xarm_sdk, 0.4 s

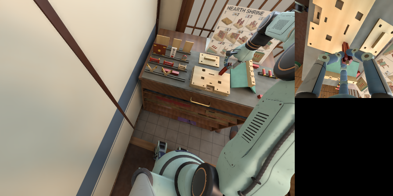R 606 -114 132, 5 1 -100, 99 -11 5, 10, tips 0 -6 145, 15 7 146, -15 8 146. Base. Camera 30 228 641, 40 12 -91, 30 -95 0
arm.set_servo_cartesian([605.5, -114.1, 131.9, 177.3, -1.1, 83.8])
arm.set_gripper_position(62)
arm.move_thumb(0.0, -6.1, 145.4)
arm.move_index(14.6, 6.8, 146.5)
arm.move_middle(-15.3, 8.2, 145.7)
base.move(0.0, 0.0, 0.0)

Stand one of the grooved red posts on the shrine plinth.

arm.set_servo_cartesian([605.6, -114.1, 131.4, 177.5, -1.1, 83.9])
arm.set_gripper_position(256)
arm.move_thumb(0.0, -27.3, 145.9)
arm.move_index(27.1, 15.1, 146.1)
arm.move_middle(-28.5, 16.8, 146.2)
base.move(0.1, 0.1, 0.0)
